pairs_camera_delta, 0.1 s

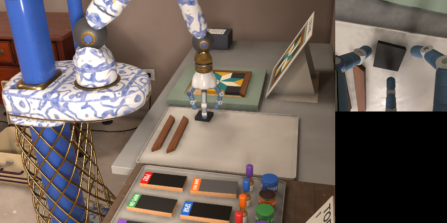R 135 -10 1621, 7 88 47, 80 23 -55, 74, tips 0 -45 147, 39 22 147, -39 22 147. Base. Camera 1594, -7 -88 -46

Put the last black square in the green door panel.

position x=+2 y=+10 z=+7 rotation rx=-0.5 ry=+0.1 rz=-0.2 grip=+1 thumb thumb_x=+0 thumb_y=+0 thumb_z=+0 index index_x=+1 index_y=+1 index_z=+0 middle middle_x=+0 middle_y=+0 middle_z=+0 | base forward=+0 left=+0 turn_left=+0.0
